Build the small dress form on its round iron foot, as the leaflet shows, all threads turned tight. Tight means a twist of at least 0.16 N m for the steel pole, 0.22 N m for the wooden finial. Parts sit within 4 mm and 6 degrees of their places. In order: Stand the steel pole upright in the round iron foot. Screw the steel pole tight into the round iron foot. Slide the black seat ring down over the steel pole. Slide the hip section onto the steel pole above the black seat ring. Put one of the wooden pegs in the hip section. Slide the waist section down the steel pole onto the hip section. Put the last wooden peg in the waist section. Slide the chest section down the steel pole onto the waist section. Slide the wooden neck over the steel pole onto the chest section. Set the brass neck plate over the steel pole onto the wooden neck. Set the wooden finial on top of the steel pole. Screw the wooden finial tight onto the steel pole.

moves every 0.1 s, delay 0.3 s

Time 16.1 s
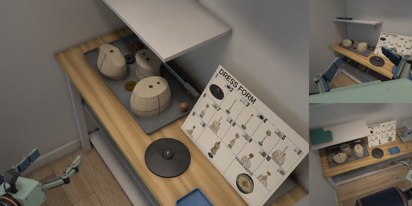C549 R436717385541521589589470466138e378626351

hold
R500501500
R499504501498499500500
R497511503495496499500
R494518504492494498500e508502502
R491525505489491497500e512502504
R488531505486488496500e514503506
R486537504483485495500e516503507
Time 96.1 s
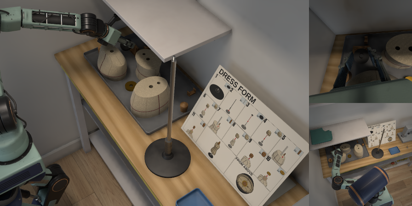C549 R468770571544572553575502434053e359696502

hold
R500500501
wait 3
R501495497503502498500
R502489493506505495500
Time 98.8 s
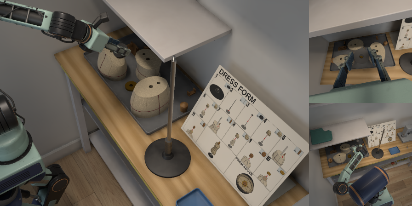C549 R470719501553571547565502424053e346673487

R516462464496511504500
R517462465497511504500
R518461466497511504500
R520461467497511504500
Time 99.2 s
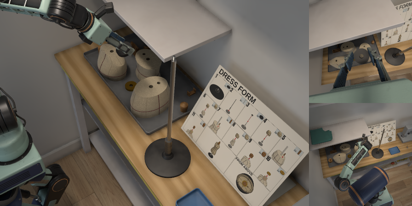C549 R476703485554576535554501416053e353667486

R521462468498511504500
R522462469498510505500
R524462470498509506500
R526464472498509506500
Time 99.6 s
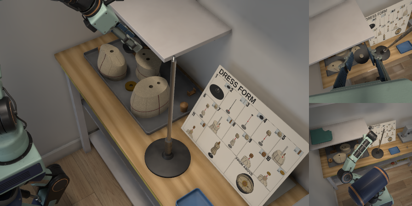C549 R484686470554581523539500408053e366659485

R527465472498509507500
R528467473499508508500e553483471
R528471472499507508500e552484465
R526477474499506508500e546484457
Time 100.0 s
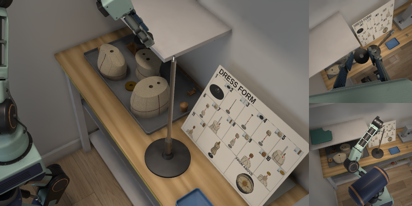C549 R494670457548587512525500403053e385650478

R524483471499505507500e542487454
R525492465500504506500e542497461
R523502468500503504500
R516511479
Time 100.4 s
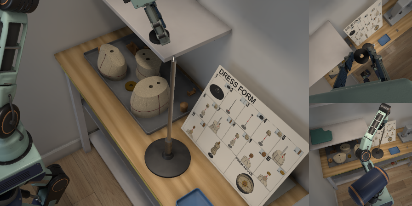C549 R506658446536593506515500401053e408643462

R507511490
R502506496
hold
hold
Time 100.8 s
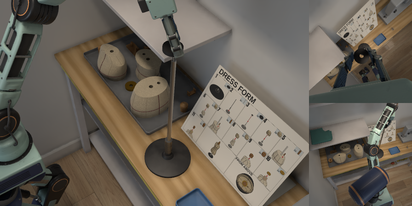C549 R514660434531595504511501401053e423643450

hold
hold
R501507500
R501513500500500499500
R501517500
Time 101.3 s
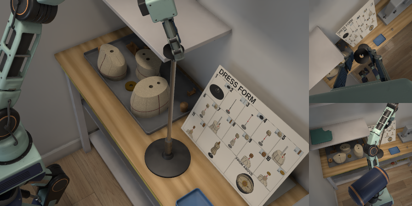C549 R514660434532595504511500401053e422643451

R500519500
R500524500500500499500
R499527500501501497500
R498528500501501491500e471500521
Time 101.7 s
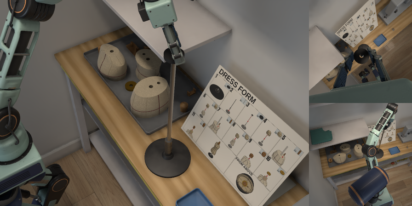C549 R515665434533594504512500401053e420643454

R498528500501502486500
R496528500501502483500
R497529500501502483500
R497537500500503486500
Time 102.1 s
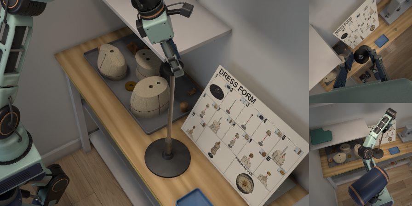C549 R515677434539592506511502401053e411643460

R497544500500503489500
R498549500500503494500
R499549499500503498500
R499551500500503501500
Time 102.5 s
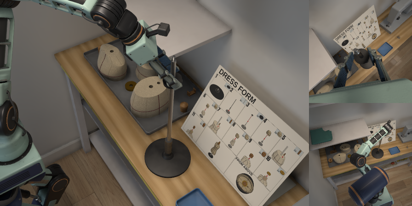C549 R514690434560580506508501400052e393644469

R499549500500503501500
R499550500500503501500
R499550500500503501500
R499550500500503501500e517504502
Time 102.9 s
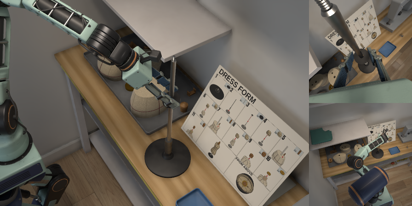C549 R513711434566575503503501400052e390646472

R499550500500503501500e521507504
R499549500500503501500e524510507
R499547500e526517513
R499540500500501502500
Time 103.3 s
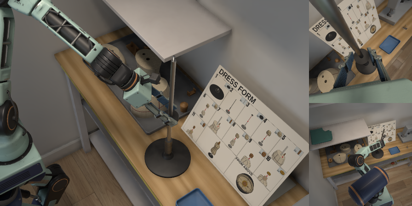C549 R513733434566575500499501400052e395646472

R499531500
R499523500
R499516500
R499508500
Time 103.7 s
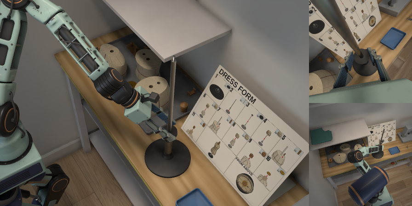C549 R514752434566575497495501400052e405653477

hold
hold
R499502500500500500522
hold
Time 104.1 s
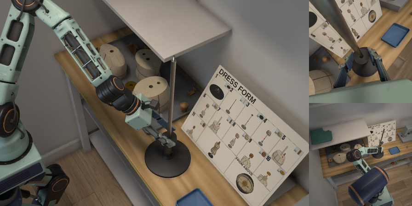C549 R514759434565576497495501400052e409658481

hold
hold
hold
hold
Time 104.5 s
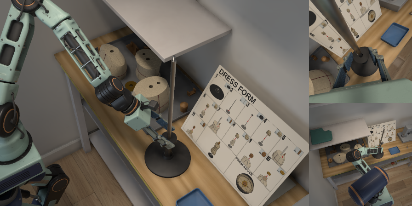C549 R513759434566575497495500400065e409659481

R497495501
R490487501
R481483507501498501500
R473483516500495502500e465476485
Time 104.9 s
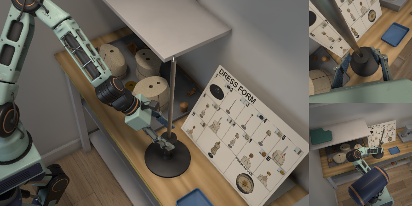C549 R513759434565576497495501400074e409659481

R470490526500491503540e464480487
R472500535500487505540e472487489
R478506538499484505540e482492492
R484505536499483505540e490494493
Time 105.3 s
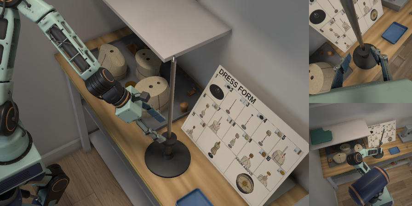C549 R504752439564577501500501400074e399650476

R487502535500483503540
R489500534500483501530
R489498535501483499500
R488495536502483497500
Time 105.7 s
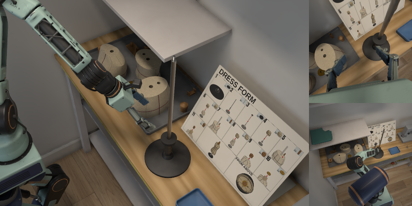C549 R494754454557581514523500403115e389646472

R489497539503484496500e491500502
R492501544503486496500e494507511
R499508544502489496500e499514518
R505515541502493498500e505520524
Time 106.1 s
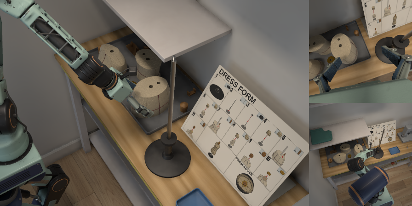C549 R489752470554579529547500412138e385644469

R509517533e508520523
R508514522
R505508511
R503503505
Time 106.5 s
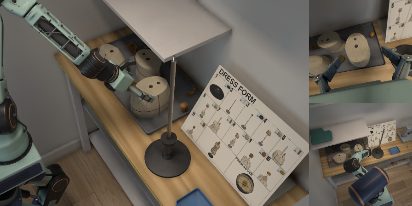C549 R489757488552576539559501419138e384649477

hold
hold
R500500500
hold
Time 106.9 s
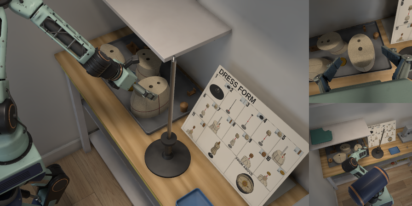C549 R491760493552576539559501419138e387654482

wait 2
R504510503
R508521506500500499500
R511530509
R511532509
R510530508501501500500e512532521
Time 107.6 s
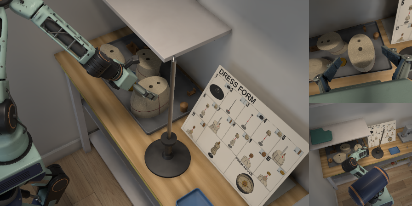C549 R492761493552576539559501419138e388655483

R509526507501502499500
R507519505500503499500
R505513503
R502507502500501500500
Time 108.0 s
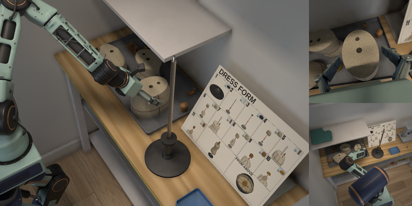C549 R497775497553575539558501419138e394668493

hold
hold
R499499499500500500460
R500500499500500500460
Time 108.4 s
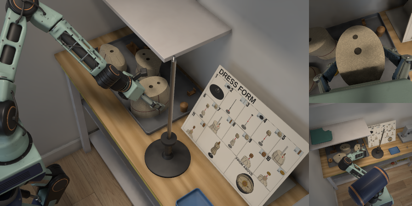C549 R499781499555575538556501417138e396675496

R500500500500500500460
R500500500500500500460
R500500500500500500490
R500500500500500500490
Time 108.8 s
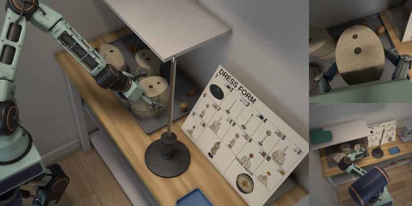C549 R499781499555575538556501417131e395675496

R500499500500500500490
R500494500
R500489500
R500491500
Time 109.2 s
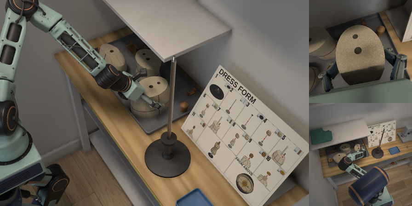C549 R499781499555575538556501417126e395675496

R500496500
hold
hold
R496489494500497500500
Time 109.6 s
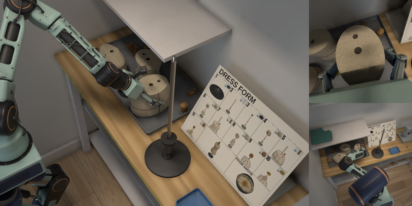C549 R498778499555575538556501417126e395672495

R492479488500494500500e499483490
R486470480501490500500
R483466475501487499500
R482462471500486499500
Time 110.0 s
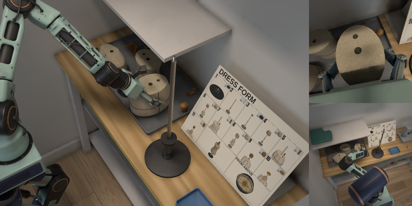C549 R498775497554575539558501419126e395670494

R483460471500486500500e500466467
R485457473500486501500e498467465
R487456476500486501500e497469465
R488454477500486500500e495472465
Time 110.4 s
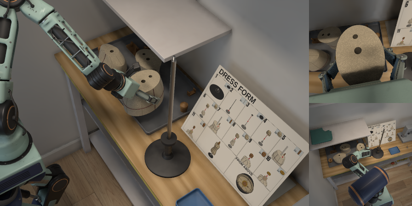C549 R491760486547574549573500431126e395657484

R489453477500486500500e494476467
R489454477500486501500e495481470
R489454476500486501500e496485473
R489454475499486500500
